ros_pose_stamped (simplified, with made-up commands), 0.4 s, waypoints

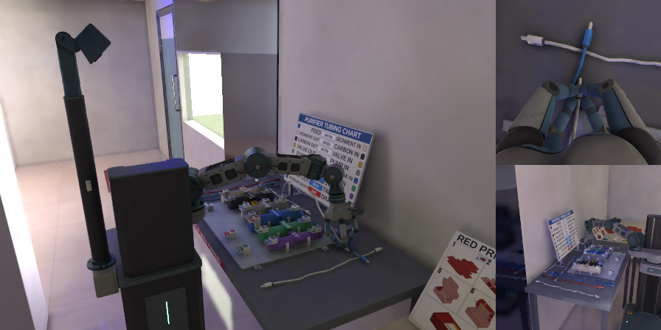R -226 -664 21, -22 -6 -97, 48 86 -16, 11, tips 0 -14 157, 17 0 158, 0 16 158, -15 0 157. Base. Camera -1165 137 728, 87 -39 -32, -41 -91 -2
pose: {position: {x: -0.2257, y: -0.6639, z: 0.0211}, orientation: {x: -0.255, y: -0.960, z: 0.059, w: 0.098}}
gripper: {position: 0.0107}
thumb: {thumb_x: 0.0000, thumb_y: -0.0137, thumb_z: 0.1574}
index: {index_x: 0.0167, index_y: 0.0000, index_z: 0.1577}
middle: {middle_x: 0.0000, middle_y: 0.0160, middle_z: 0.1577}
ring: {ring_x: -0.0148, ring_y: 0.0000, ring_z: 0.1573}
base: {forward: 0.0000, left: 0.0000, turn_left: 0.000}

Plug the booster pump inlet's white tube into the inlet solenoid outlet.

pose: {position: {x: -0.2255, y: -0.6589, z: 0.0461}, orientation: {x: -0.252, y: -0.961, z: 0.058, w: 0.097}}
gripper: {position: 0.0000}
thumb: {thumb_x: 0.0000, thumb_y: -0.0089, thumb_z: 0.1550}
index: {index_x: 0.0078, index_y: 0.0000, index_z: 0.1540}
middle: {middle_x: 0.0000, middle_y: 0.0084, middle_z: 0.1538}
ring: {ring_x: -0.0081, ring_y: 0.0000, ring_z: 0.1540}
base: {forward: -0.0003, left: 0.0000, turn_left: 0.000}
